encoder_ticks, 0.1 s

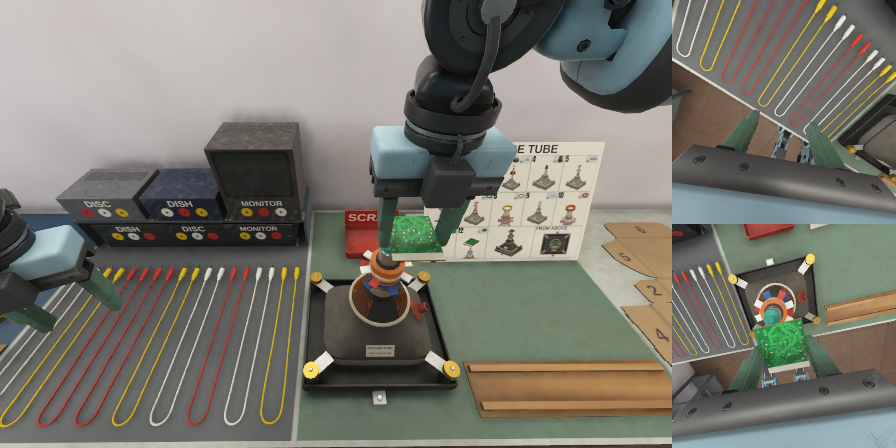R joints 152 29 -102 111 -59 86 77, 404 -91 335, 0 -1 -100, 1 -100 1, 57. L joints 123 77 -84 131 -81 98 -103, 365 340 232, 0 0 -100, 38 -92 0, 67. Torso joints 407. Base. Head 0 44. Camera 195 0 556, 72 0 -70, -1 -100 0
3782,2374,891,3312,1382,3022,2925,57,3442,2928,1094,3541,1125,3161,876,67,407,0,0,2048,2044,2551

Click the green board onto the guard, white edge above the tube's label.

3780,2361,889,3315,1380,3008,2939,45,3444,2928,1095,3542,1127,3162,877,67,406,0,0,2048,2044,2551
